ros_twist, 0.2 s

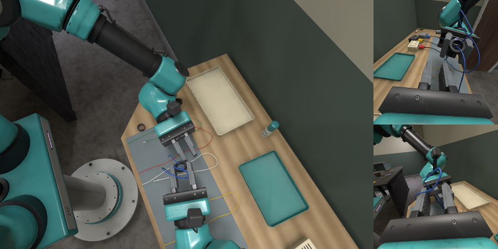R 550 -255 208, 29 95 10, 95 -30 9, 28. L 584 -224 172, 2 -100 -8, -100 -1 -9, 18. Camera 528 -335 686, 16 34 -93, 89 -45 -1

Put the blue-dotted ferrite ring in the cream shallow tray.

right_twist: {linear: {x: 0.003, y: -0.002, z: -0.001}, angular: {x: 0.00, y: 0.00, z: 0.00}}
right_gripper: {position: 0.000}
left_twist: {linear: {x: -0.047, y: -0.034, z: -0.029}, angular: {x: -0.19, y: -0.06, z: -0.18}}
left_gripper: {position: 0.018}
